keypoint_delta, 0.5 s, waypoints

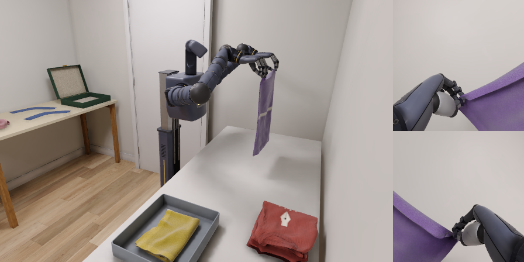R 334 190 1260, 51 82 -25, 74 -57 -36, 0, tips 14 40 125, 22 49 125, 8 51 127, -12 47 122, -28 49 109. L 445 192 1483, 51 82 -25, -73 57 36, 0, tips 20 -44 121, 23 -60 126, 4 -55 124, -13 -52 122, -28 -54 109. Base. Camera 742, 1 36 93, 100 -2 0

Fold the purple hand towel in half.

R499499500501501501501501501t505532483i497483492m496488493r500500500l500500500 L499500501501499499501499499t499480490i497519492m500505497r500500500l500499500 B500500331
